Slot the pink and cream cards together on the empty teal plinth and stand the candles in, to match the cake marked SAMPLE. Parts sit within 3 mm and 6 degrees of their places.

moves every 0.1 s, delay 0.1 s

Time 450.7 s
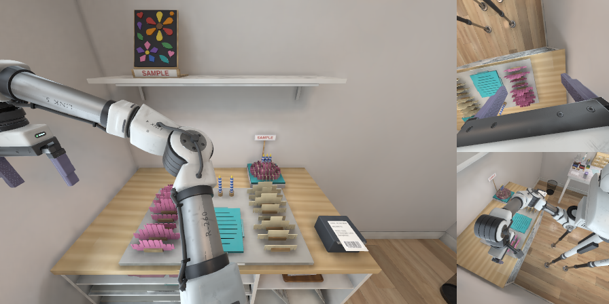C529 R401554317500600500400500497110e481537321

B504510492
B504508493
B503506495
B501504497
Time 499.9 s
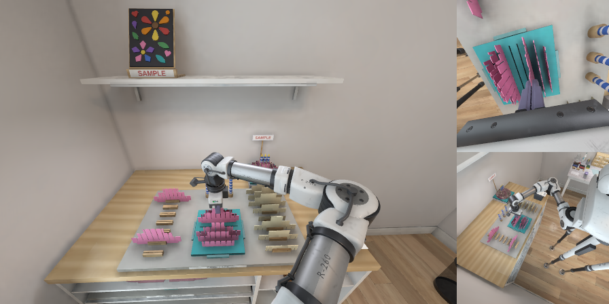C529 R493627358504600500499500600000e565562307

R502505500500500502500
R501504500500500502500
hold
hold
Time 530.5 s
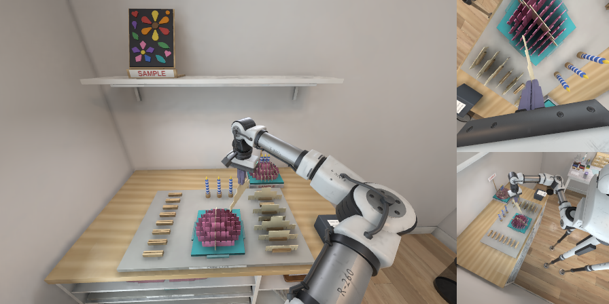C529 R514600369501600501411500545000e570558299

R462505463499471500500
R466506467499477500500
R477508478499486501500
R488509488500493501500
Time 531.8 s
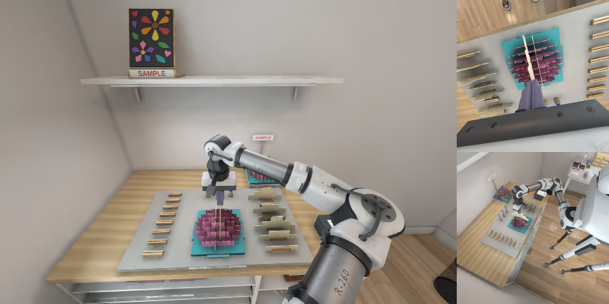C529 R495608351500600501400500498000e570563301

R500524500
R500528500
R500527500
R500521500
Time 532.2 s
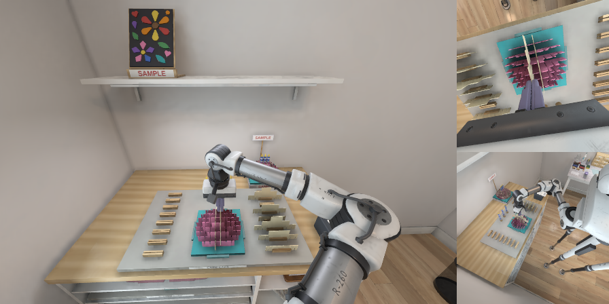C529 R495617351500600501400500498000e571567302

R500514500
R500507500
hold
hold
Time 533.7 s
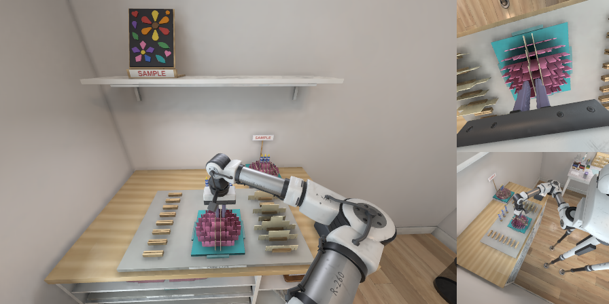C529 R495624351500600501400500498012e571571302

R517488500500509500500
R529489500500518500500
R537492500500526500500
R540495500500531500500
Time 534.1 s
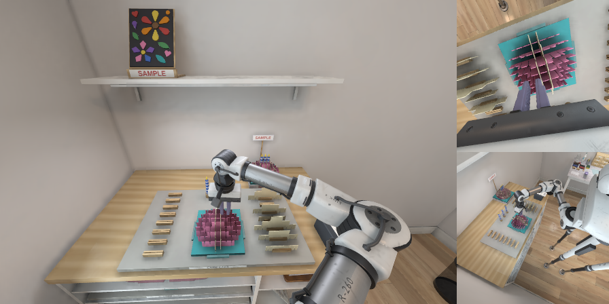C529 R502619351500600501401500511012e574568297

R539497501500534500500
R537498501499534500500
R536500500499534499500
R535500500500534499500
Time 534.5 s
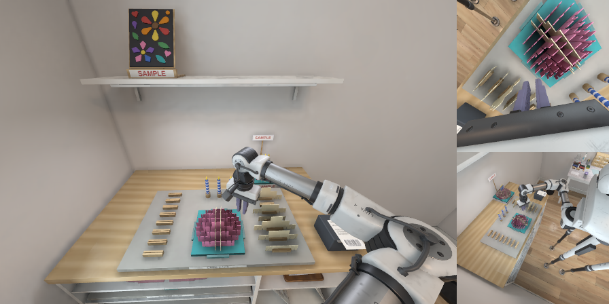C529 R518618351500600501416500555012e581567286

R535500500500534500500
R535501501500534500500
R538503501500534500500
R539505501500533500500
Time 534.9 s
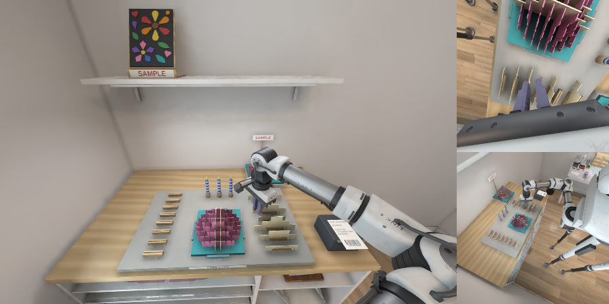C529 R533618351501600500452500588012e584565277

R539509500500529500500
R535512500500523499500
R524514500500514499500
R511512500500506500500
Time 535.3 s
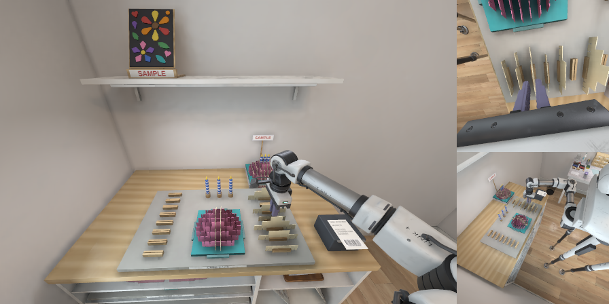C529 R549621351501600500492500600012e587565270

R503507500
hold
R500500500
hold
R500501500
R501504501
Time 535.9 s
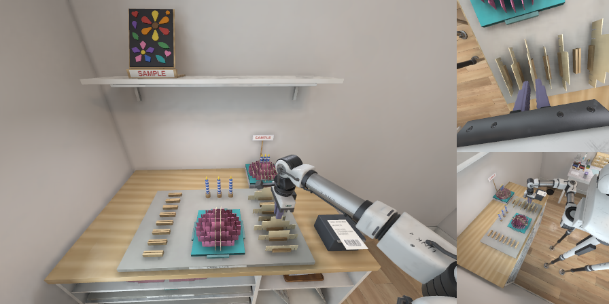C529 R552624351501600500498500600012e588567269

R501507501
R501508500
R500508500
R500505500
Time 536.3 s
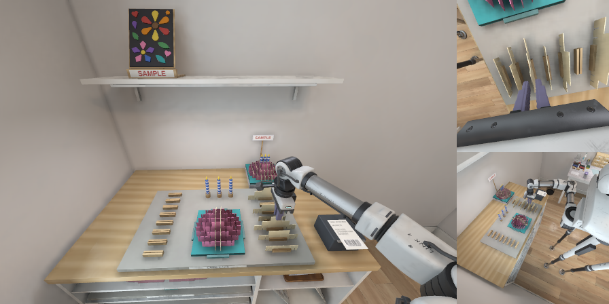C529 R552627351501600500498500600012e588568269

hold
hold
R500500500500500500488
hold
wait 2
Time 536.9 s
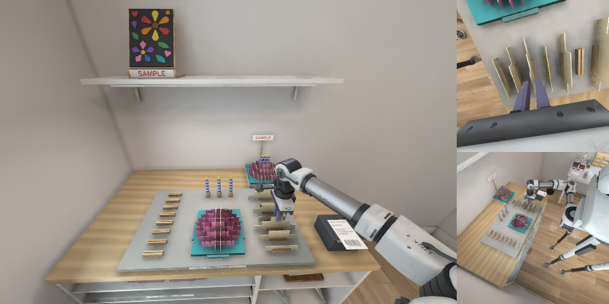C529 R552628351501600500498500600012e588569269

hold
hold
R500499500
R500494500
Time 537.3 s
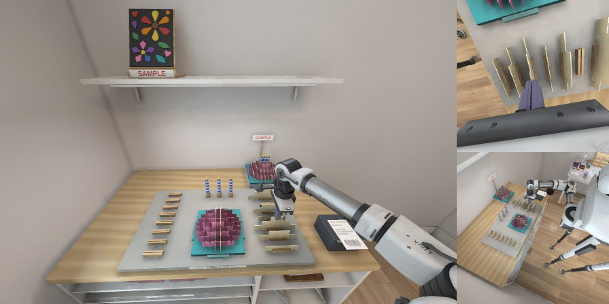C529 R552628351501600500498500600000e588569269

R500487500
R499474500
R495463500500498500500
R485456499500493500500
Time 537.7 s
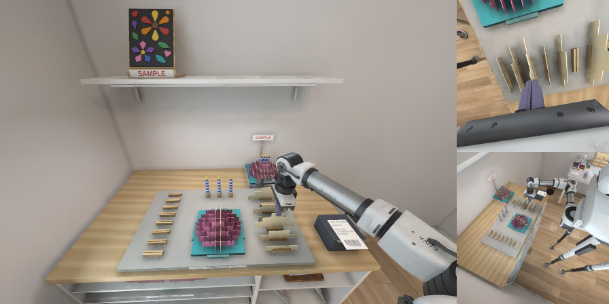C529 R552620351501600500497500600000e587566269

R474456499500487500500
R463463500500479500500
R455473500500472500500
R453483499500468500500
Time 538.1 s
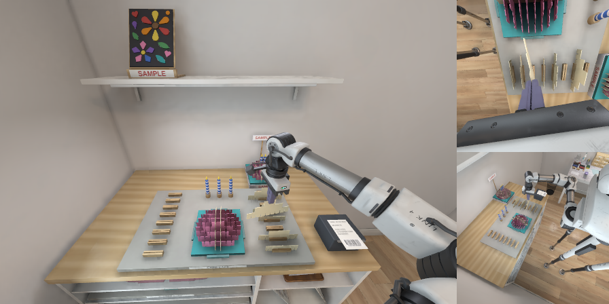C529 R539604351501600500474500597000e584558272

R453490499500465500500
R455495499500464500500
R456498499500464500500
R457500499500464501500
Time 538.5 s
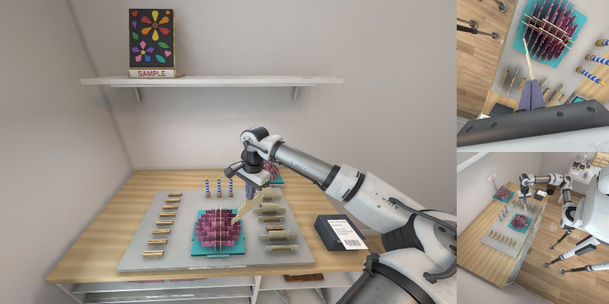C529 R520600351501600501431500572000e580557283

R456501499499464501500
R454502500499464500500
R451502500500465500500
R452504499500470500500
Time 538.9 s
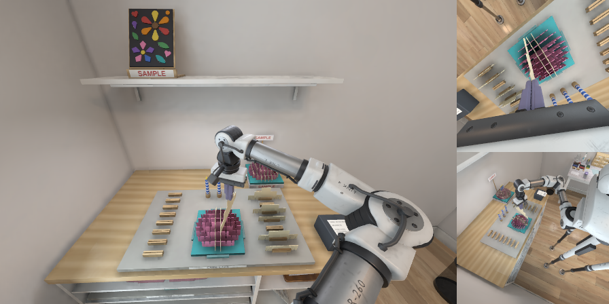C529 R501600351501600500404501528000e573559296

R458506499500477501500
R471508500500486501500
R485509500500493500500
hold
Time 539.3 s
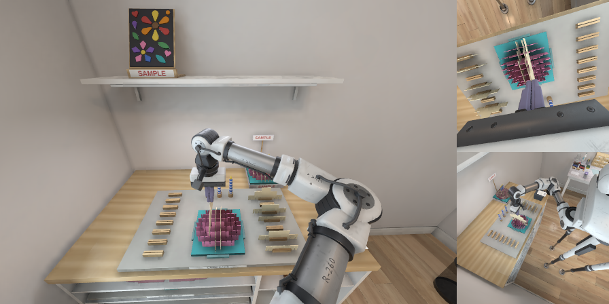C529 R486603350500600500400500499000e564561307

R499502500
hold
hold
R500505500
R500511500
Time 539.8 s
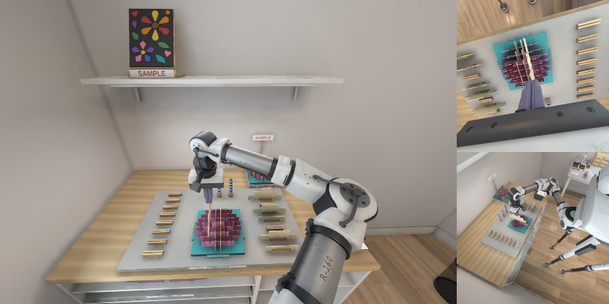C529 R485604350500600500400500498000e563561308

R500514500
R500514500
R500518500
R500524500
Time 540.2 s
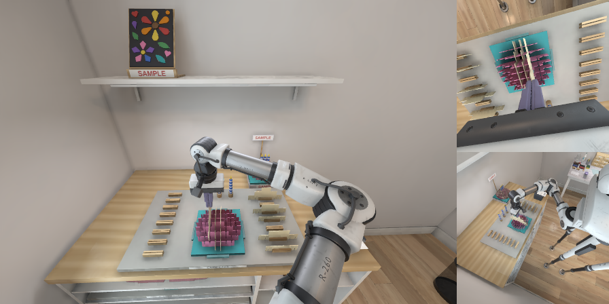C529 R485610351500600500400500498000e564564309

R500528500
R500527500
R500521499
R500514499
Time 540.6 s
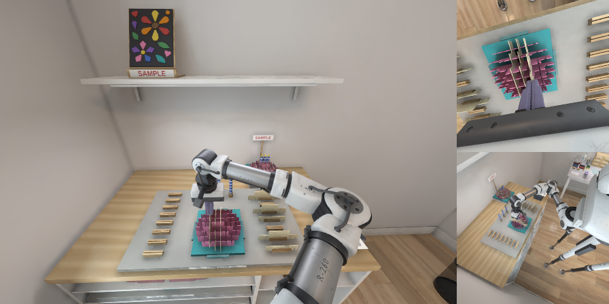C529 R485621350501600500400501498000e565569309

R500507500
hold
hold
hold
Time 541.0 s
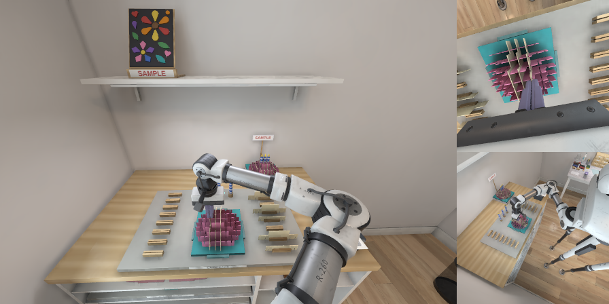C529 R485624350501600500400501498000e565571309

hold
R500500500500500500512
hold
hold
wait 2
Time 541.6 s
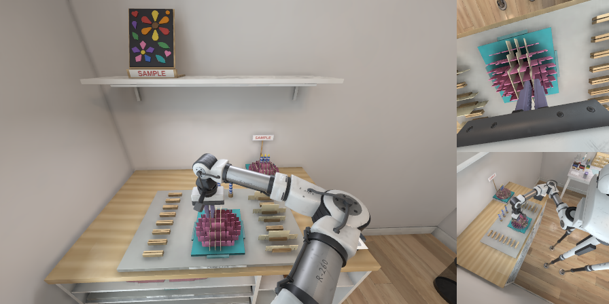C529 R485624350501600500400501498012e565571309

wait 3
R502494501
R506488504500502500500
R517486511500508500500
R529487520500515500500
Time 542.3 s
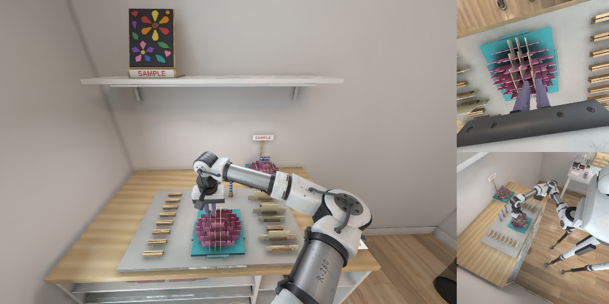C529 R486621351501600500400501499012e565570308

R540490527500523500500
R545493530500530500500
R547496531500534500500
R547497531501536500500
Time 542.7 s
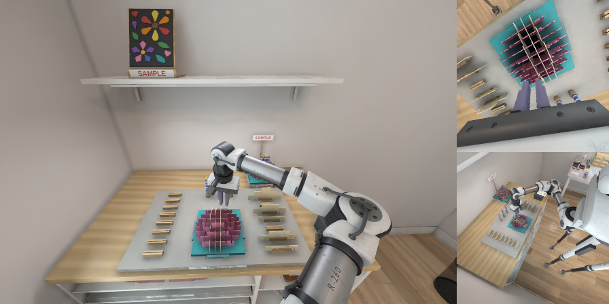C529 R501617361500600500404500529012e570568303

R545498530501537499500
R545499529500538499500
R544501530500538499500
R545502531501537500500
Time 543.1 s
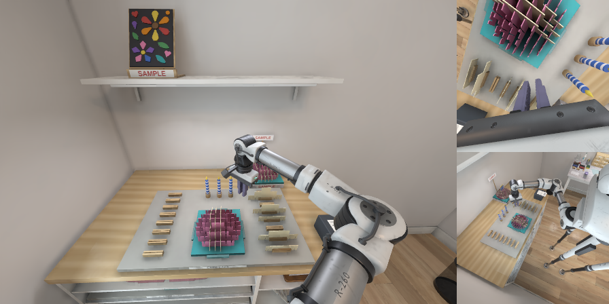C529 R521616373501600500433500574012e572566300

R546504531501535500500
R547506531501533499500
R543511529500527499500
R536515524500519500500
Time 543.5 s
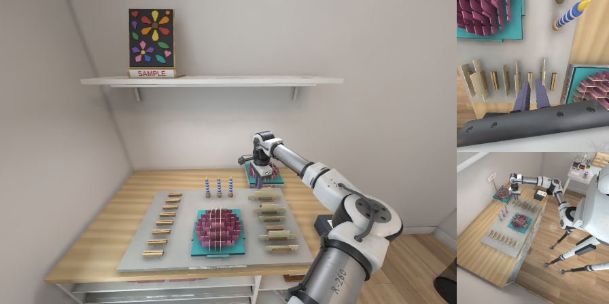C529 R540617386501600500478500598012e571566302

R523517516501511500500
R512514508501505499500
R503508503
hold
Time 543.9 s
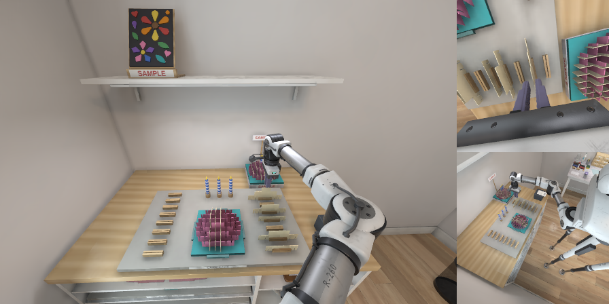C529 R551623393501600500498500600012e569570305

hold
hold
R499504500
R498508499
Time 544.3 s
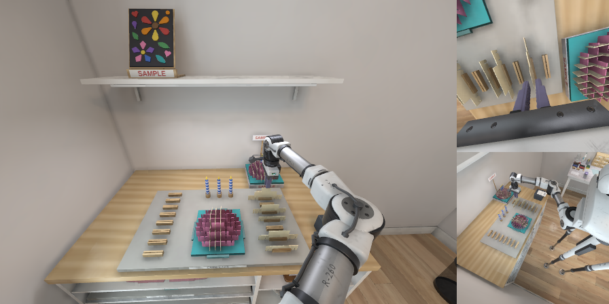C529 R551624393501600500498500600012e569570305

R499510499
R500509500
R500506500
hold
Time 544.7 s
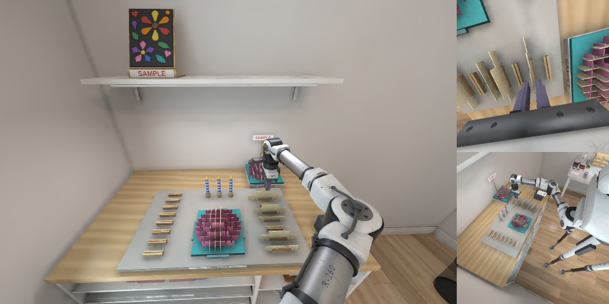C529 R551628393501600500498500600012e569572305

hold
hold
R500499500500500501488
hold
R500500500500500500500
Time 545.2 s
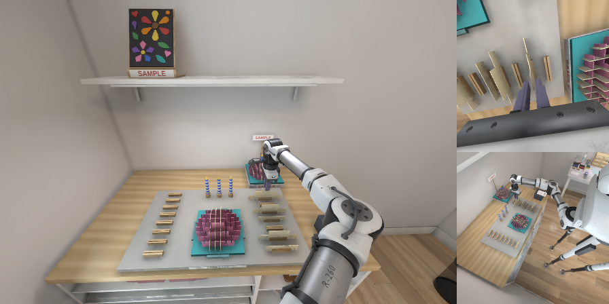C529 R551628393500600500498500600012e569572305

hold
hold
hold
R500497500
R500491500
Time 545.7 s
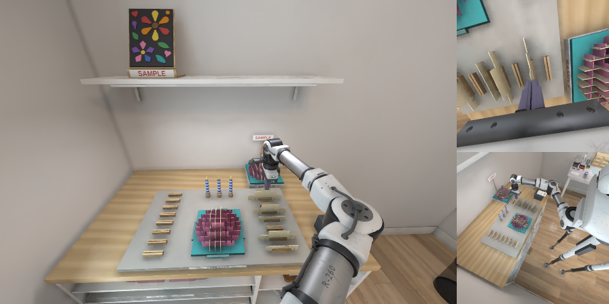C529 R551628393501600500498500600000e569572305

R499480499
R498468498500499500500
R493459494500496500500
R485455487500491500500
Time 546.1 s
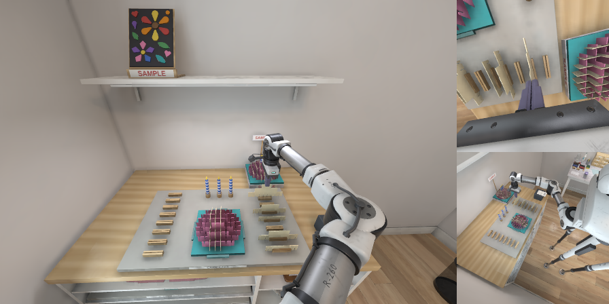C529 R550621392501600500497500600000e569568304

R476459479500484500500
R469467473500475500500
R465478470499469500500
R465487470499466500500
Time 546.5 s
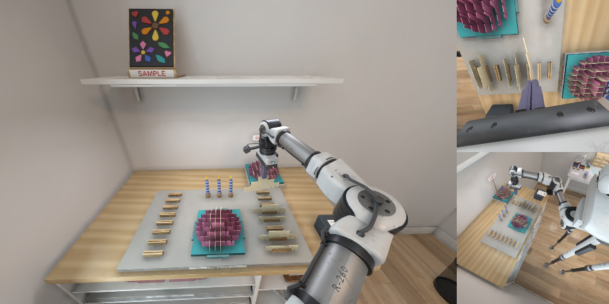C529 R541604385501600501475499597000e570560300

R465493471499464500500
R467497472500464500500
R467499472500464500500
R467500472499464500500
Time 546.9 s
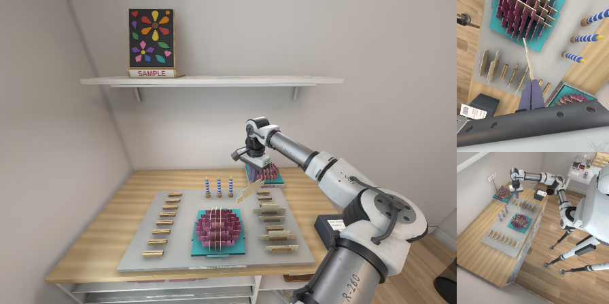C529 R527600373501600501431500573000e572558297

R466501471499464501500e500494497
R464503469499464501500e500493497
R464503469500467500500
R465505471500472500500
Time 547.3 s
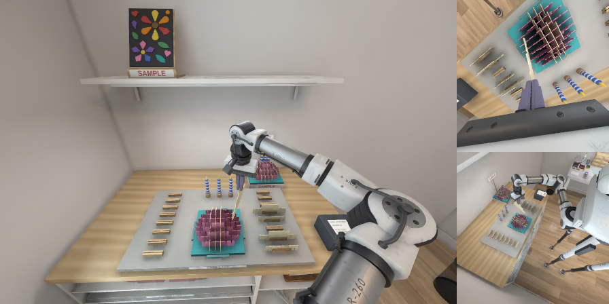C529 R512600361501600501404500528000e573557295

R472507477499481501500
R483509486499490501500
R493507494500496500500
R498504498500499500500
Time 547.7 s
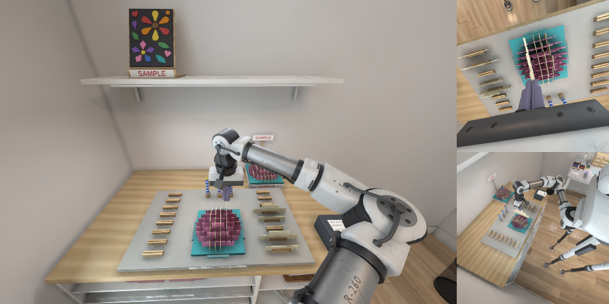C529 R501603351500600501400500499000e572559297

hold
hold
hold
R501506500
R501511501499500500500
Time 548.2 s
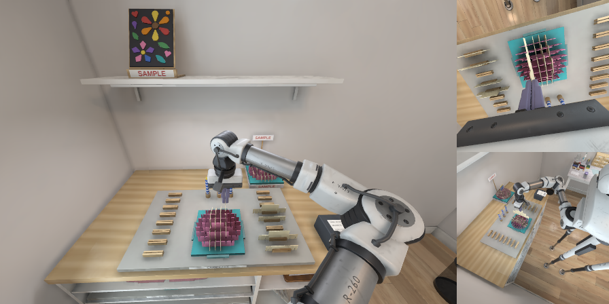C529 R500604351500600501400500498000e572560298

R500513501
R500513500
R500518499
R500525500
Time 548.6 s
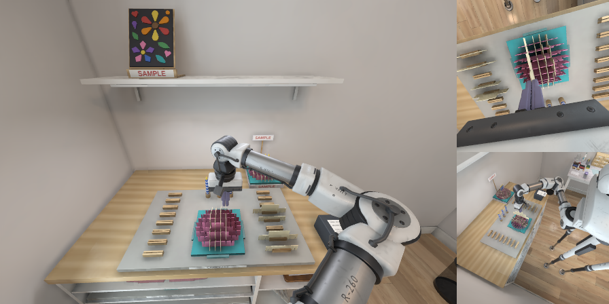C529 R500609351500600500400500498000e572562298

R500528500
R500527500
R500521500
R500514500
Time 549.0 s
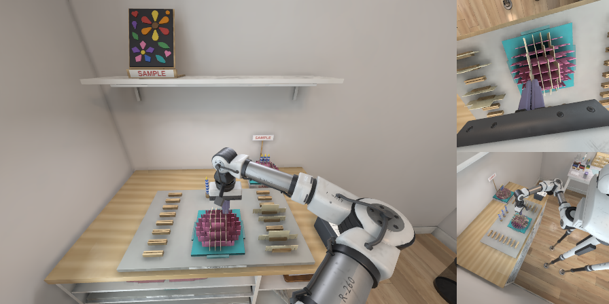C529 R501620351500600500400500498000e573567298

R500507500
hold
R500500500
hold
R500500500500500500512
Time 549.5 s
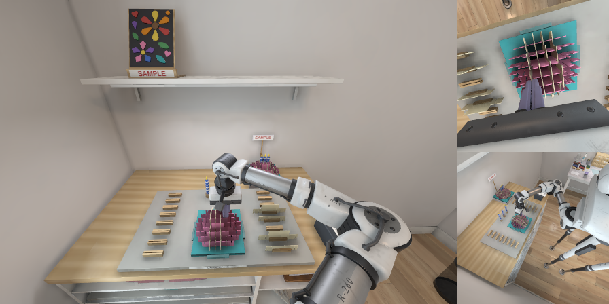C529 R501624351500600500400500498000e574569298

hold
hold
hold
hold
hold
